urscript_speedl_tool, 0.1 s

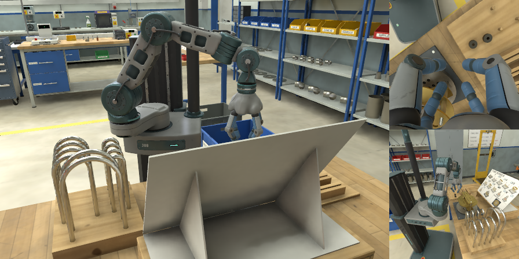R 157 420 961, -1 100 0, 55 1 -84, 48, tips 0 -33 157, 34 0 158, 0 34 157, -34 0 158. Base. Camera 561, -1 37 93, 100 2 0

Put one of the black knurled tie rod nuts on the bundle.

speedl(in_tool([0.145, 0.065, 0.186, -0.01, 0.02, -0.95]), a=5)
rq_move(177)
set_thumb([0.000, 0.000, 0.000])
set_index([0.000, 0.000, 0.000])
set_middle([0.000, 0.000, 0.000])
set_ring([0.000, 0.000, 0.000])
set_base([0.000, 0.000, 0.00])
